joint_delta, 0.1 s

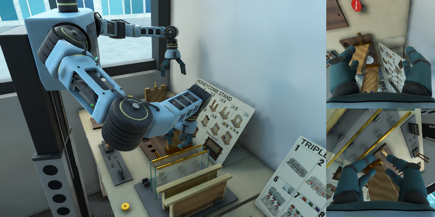R joints 51 52 -71 102 -94 80 64, 396 -167 198, -23 28 -93, -90 29 32, 23, tips 19 -20 132, 19 20 131, -19 20 131, -19 -19 131. L joints 51 66 -54 93 -96 86 28, 482 352 278, 2 -17 -98, 99 11 0, 107, tips 19 62 131, 19 -62 131, -19 -62 131, -19 62 131. Torso joints 860. Base. Camera 243 -854 717, 13 87 -48, 99 -15 0

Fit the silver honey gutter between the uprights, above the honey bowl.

R499563514531479481580507t500497500i500504500m500503500r500496500 L471535494480511478359501t500500500i500500500m500500500r500500500
